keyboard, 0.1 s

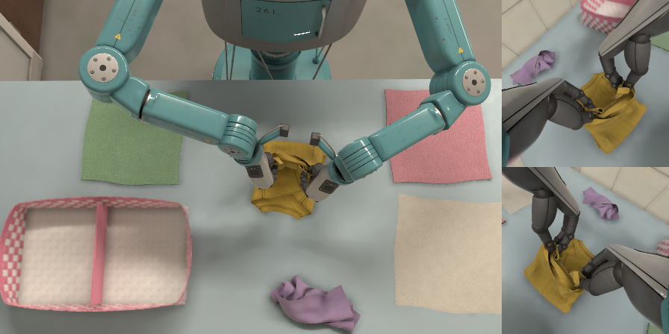R 47 1168 291, 27 84 46, 7 46 -88, 0, tips 13 45 123, 21 54 125, 4 53 125. L 138 1166 266, -12 84 52, 34 -46 82, 0, tips 16 -43 123, 27 -53 125, 4 -51 123. Base. Camera 2042, 0 97 23, 100 0 0

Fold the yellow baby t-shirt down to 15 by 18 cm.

R> a1 f7 s9 i1 e1 L> a1 f7 s9 i1 q1
